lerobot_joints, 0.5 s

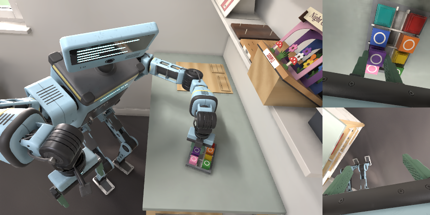R joints 12 130 34 98 128 -91 28, 466 -372 271, 0 0 -100, 0 -100 0, 110. L joints 120 19 -82 73 -95 96 -19, 608 101 62, 0 0 -100, 95 30 0, 33. Torso joints 320. Base. Camera 782 -451 856, -42 58 -70, 78 63 5
{"right_j1.pos": 11.9, "right_j2.pos": 130.5, "right_j3.pos": 33.8, "right_j4.pos": 98.3, "right_j5.pos": 127.8, "right_j6.pos": -90.5, "right_j7.pos": 27.8, "right_grip.pos": 100, "left_j1.pos": 119.8, "left_j2.pos": 18.7, "left_j3.pos": -81.7, "left_j4.pos": 72.9, "left_j5.pos": -94.9, "left_j6.pos": 96.0, "left_j7.pos": -18.6, "left_grip.pos": 30, "t1.pos": 319.7, "forward.pos": 0.0, "left.pos": 0.0, "turn_left.pos": 0.0}

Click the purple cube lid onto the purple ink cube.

{"right_j1.pos": 11.8, "right_j2.pos": 130.5, "right_j3.pos": 33.8, "right_j4.pos": 98.2, "right_j5.pos": 127.8, "right_j6.pos": -90.5, "right_j7.pos": 27.8, "right_grip.pos": 100, "left_j1.pos": 118.1, "left_j2.pos": 19.0, "left_j3.pos": -82.5, "left_j4.pos": 73.7, "left_j5.pos": -96.4, "left_j6.pos": 94.1, "left_j7.pos": -18.3, "left_grip.pos": 0, "t1.pos": 319.7, "forward.pos": 0.0, "left.pos": 0.0, "turn_left.pos": 0.0}
